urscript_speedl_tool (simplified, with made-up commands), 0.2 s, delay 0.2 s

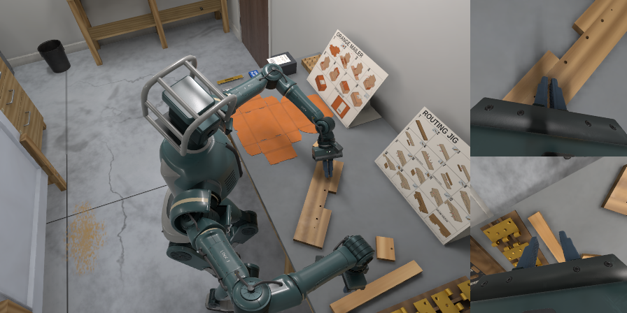R 240 1028 364, 0 100 -1, -13 1 99, 41. L 291 1131 842, 8 86 -50, -99 1 -14, 6. Base. Camera 1176, -6 76 65, 100 8 0

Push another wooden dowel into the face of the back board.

right: speedl(in_tool([0.000, 0.000, 0.000, 0.00, 0.00, 0.00]), a=5)
right: rq_move(160)
left: speedl(in_tool([-0.001, -0.001, -0.003, -0.03, 0.00, -0.02]), a=5)
left: rq_move(208)
set_base([0.000, 0.000, 0.00])
